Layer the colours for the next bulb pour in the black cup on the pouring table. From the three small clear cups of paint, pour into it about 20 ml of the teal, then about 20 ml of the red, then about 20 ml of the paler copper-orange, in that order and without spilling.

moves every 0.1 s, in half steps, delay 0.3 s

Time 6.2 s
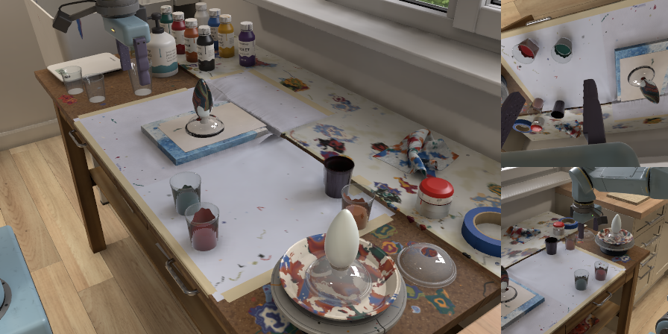C533 R445584460499600500445500584072e379529411

R481500529 B500483500
R483500529 B500484501
R483500527 B500484501
R483500527 B500484500
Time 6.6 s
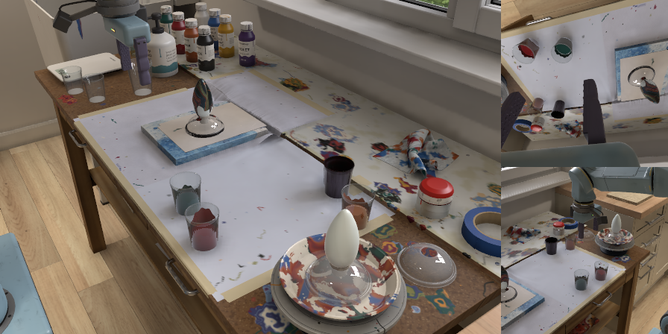C533 R445584460499600500445500584072e384529405

R483500525 B500484500
R485500524 B500485500
R483500525 B500486500
R485500522 B500486500
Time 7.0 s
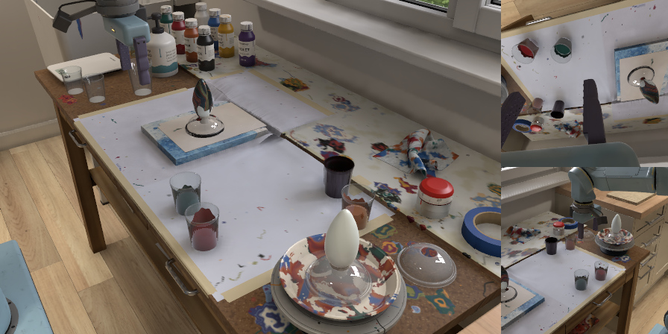C533 R444584460499600499445500584072e388529401

R485500522 B500486500
R487500522 B500487500
R487500522 B500487500
R487500520 B500488500
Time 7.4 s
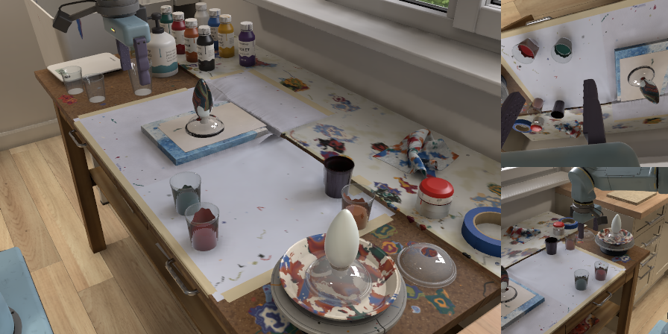C533 R444584460499600499445500584072e392529397

R487500518 B500488500
R489500518 B500489500
R490500516 B500490500
R488500516 B500491500
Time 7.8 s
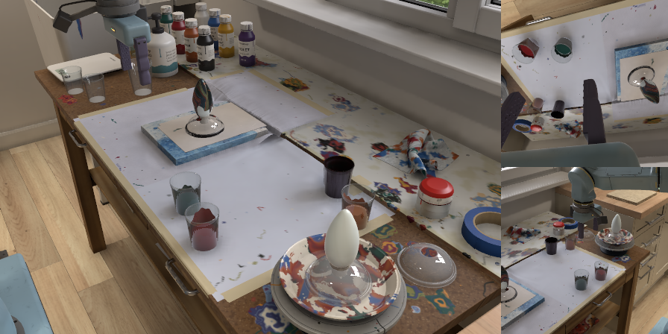C533 R445584460499600499445500584072e396529394

R488500516 B500491500
R492500514 B500491500
R494500512 B500492500
R492500512 B500493500
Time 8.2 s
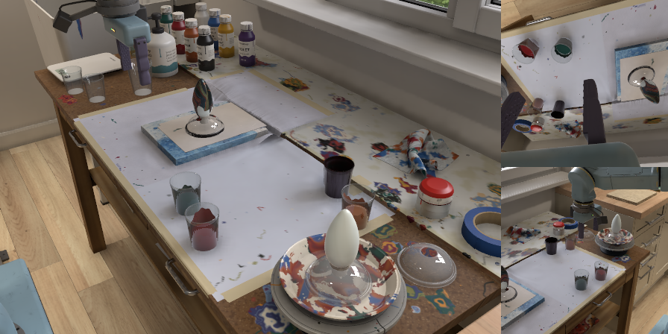C533 R444584460499600499445500584072e399530391

R492500510 B500494500
R494500508 B500495500
R494500508 B500495500
R494500508 B500496500
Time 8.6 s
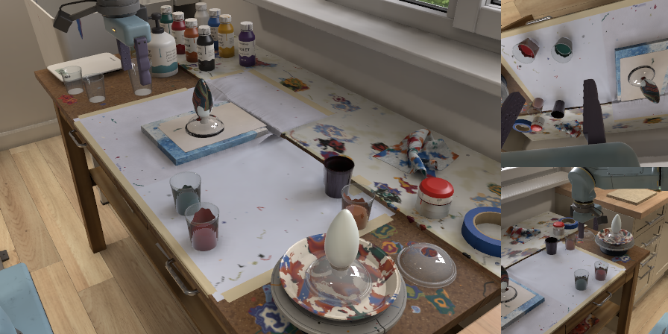C533 R445584460499600499445500584072e402530390

R496500504502500500500 B500497500
R498500504 B500498500
R500500502
B500499500
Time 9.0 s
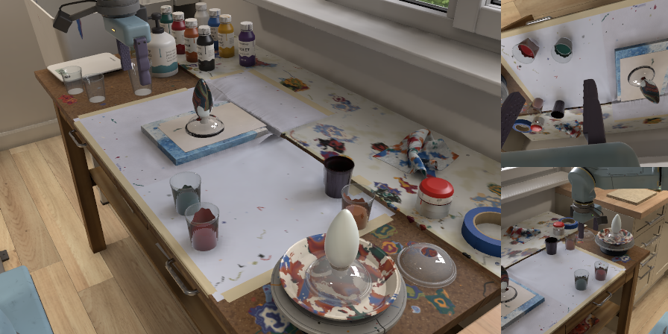C533 R445584459499600499445500584072e404530389

hold
hold
hold
R502506498498494502500
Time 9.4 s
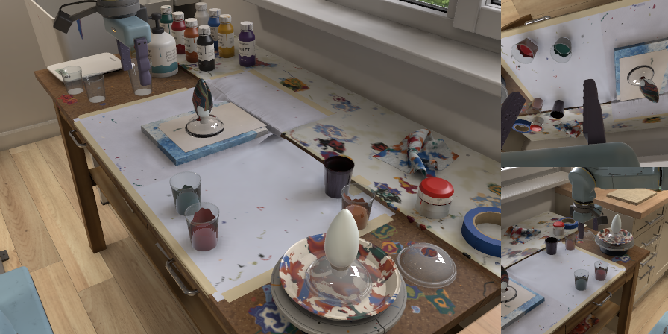C533 R445585460499600500445499583072e404530388

R504514496494486506500
R508530494490474512500
R510544492486462516500
R514556488481454519500
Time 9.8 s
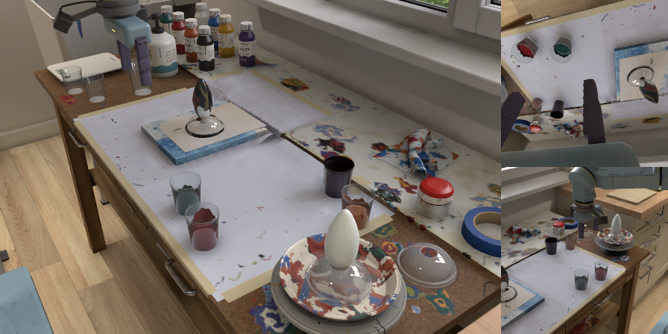C533 R445585459499600500443500582072e404530389

R516564486475448519500
R518570485472446517500
R518574485472444513500
R516574486470446511500
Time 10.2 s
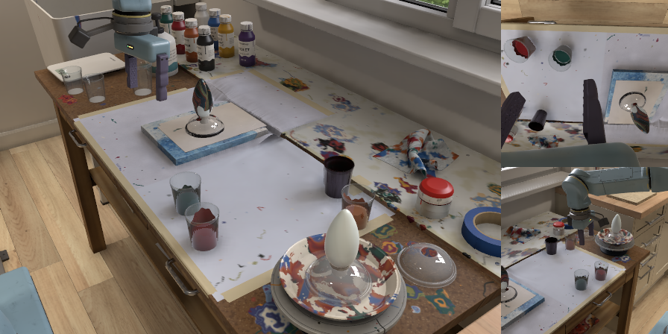C533 R447594457489599487423500564072e411533394

R518572485470446507500
R518570487470446505500
R518564487470448501500
R514556492474456499500
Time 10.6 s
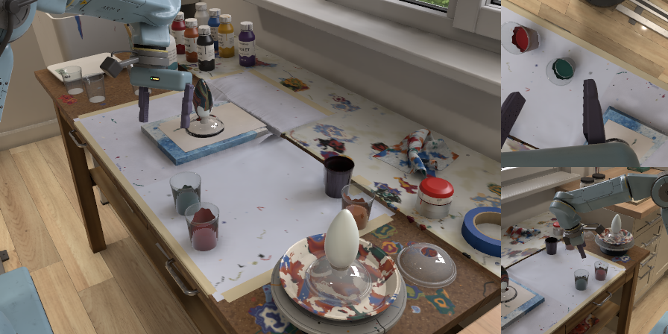C533 R451610454489592462404500528072e421538403

R512542494480466497500
R508526496488478496500
R504514498492486498500
R502506500
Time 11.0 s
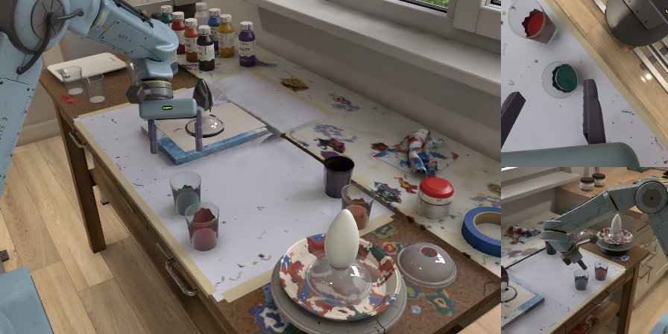C533 R454624451506581441401499489072e426544413

hold
hold
hold
R506500490
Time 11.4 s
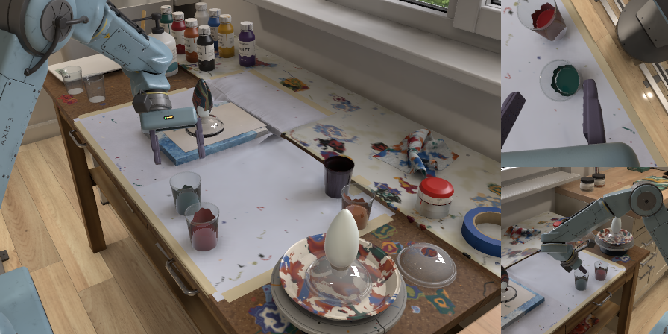C533 R455628451514576437403500477072e426546416

R509504482
R511522478
R509540482
R506552490
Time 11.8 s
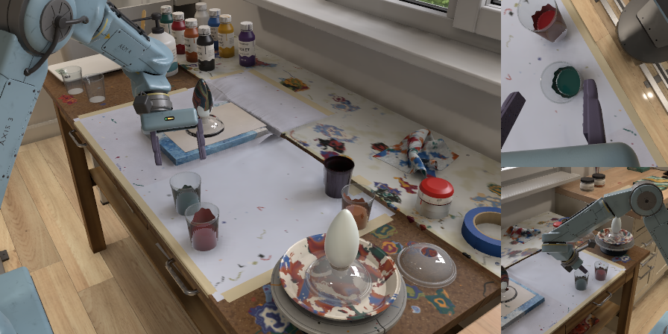C533 R456628449514577437403500477072e427546416

R502554496
R502554500
R502550500
R500536500
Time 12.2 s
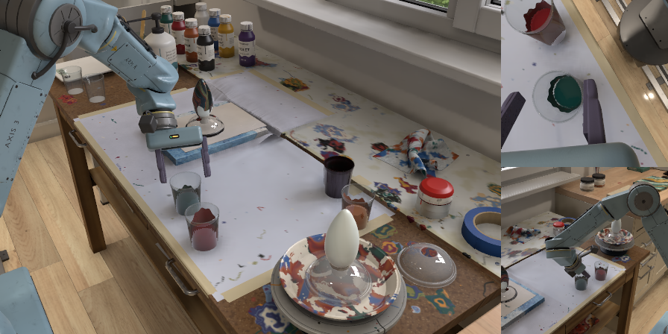C533 R458637446514576437403500478072e429547416

R500522500500500500492
R506510502
R512502504
R510498502
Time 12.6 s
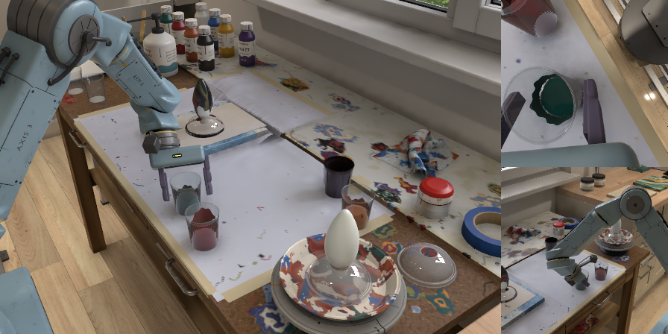C533 R458647446514576437403500477072e433551420

hold
hold
R500500500500500500487
hold
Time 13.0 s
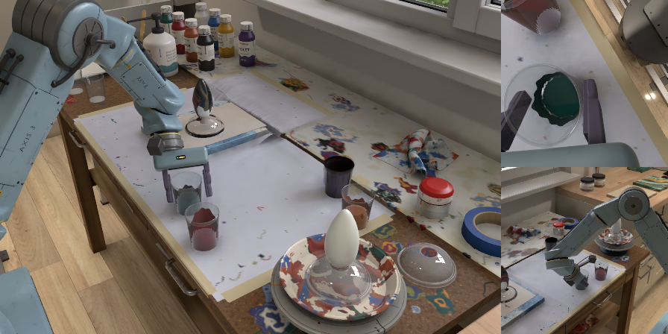C533 R460647446514576437403500478064e434553421

hold
hold
R500500500500500500492
hold
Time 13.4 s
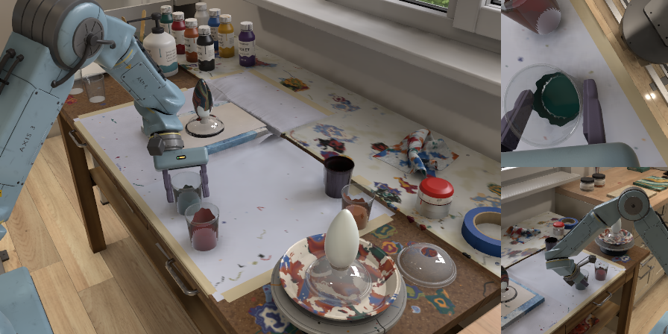C533 R460647446514576437403500478056e435553421

R500498500
R500486500500500500506
R500470500
R500450500e485478478
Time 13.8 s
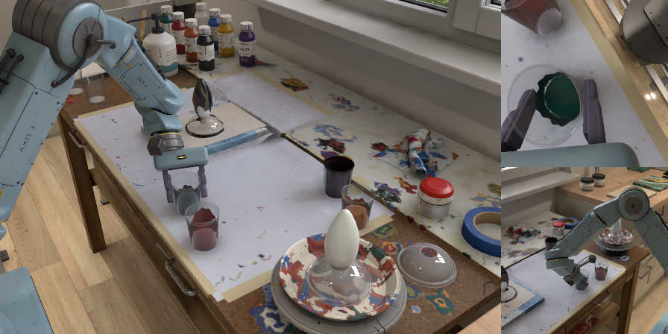C533 R460647446514576437403500478054e435553421

R500436500e481474473
R500446500
R498466500
R500484500
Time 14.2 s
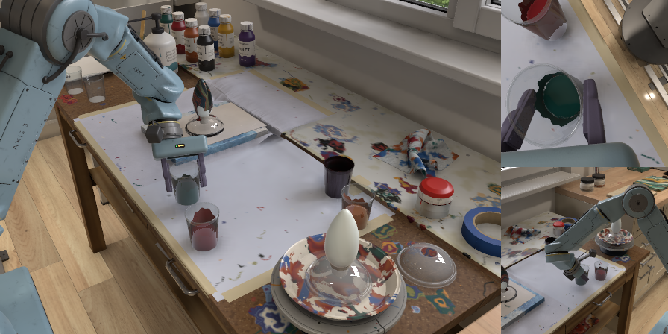C533 R460639447514577437403500477054e432550418

hold
hold
R500500500
R502498502
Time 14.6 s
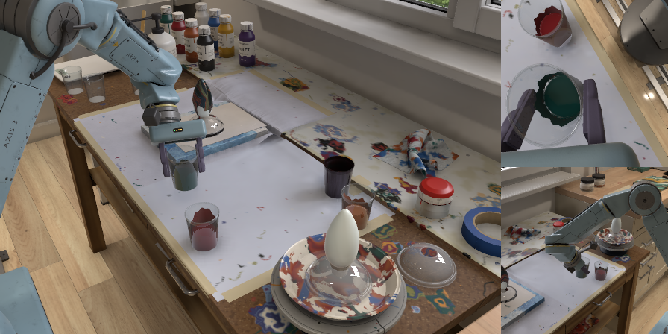C533 R460632447514577437403500478054e429547415

R514498506502496500500
R530498511504492500500
R557498520510490502500
R581498528518486505500
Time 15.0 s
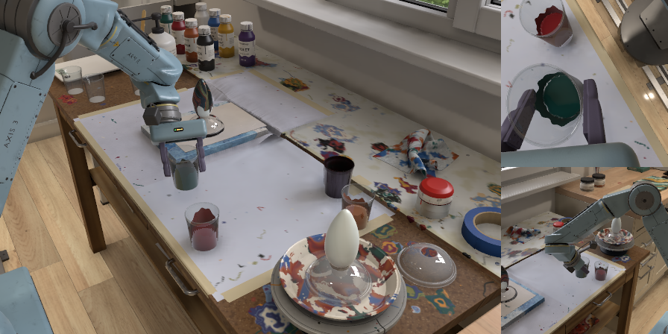C533 R460632447514577437403500477054e429547415

R595500529522482507500
R599502531526482507500
R601504533528484509500
R603504533528484511500
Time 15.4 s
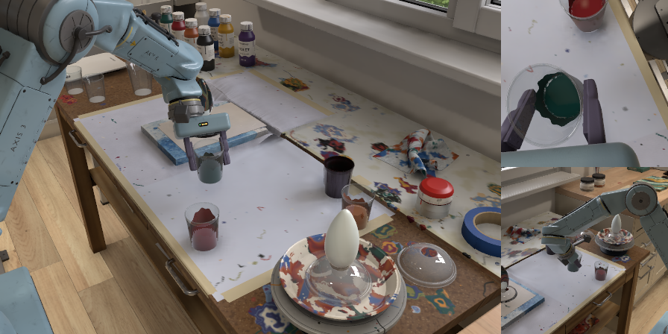C533 R475632452517583447405499468054e434549415

R601506533526484511500
R599506535524484511500e566550492
R599506535522486511500
R599506535522488511500
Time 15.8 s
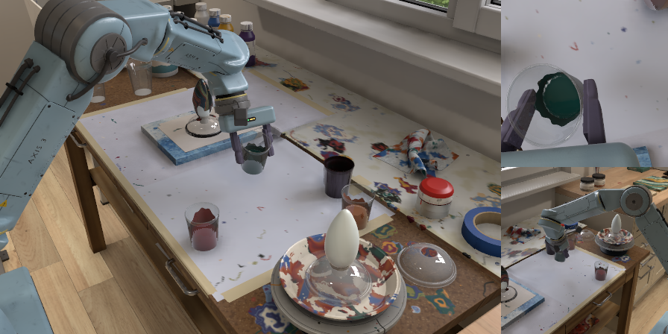C533 R496633459516593466410500457054e445554412

R587504534518490509500
R579504530512492508500
R555502524508496504500
R535502517
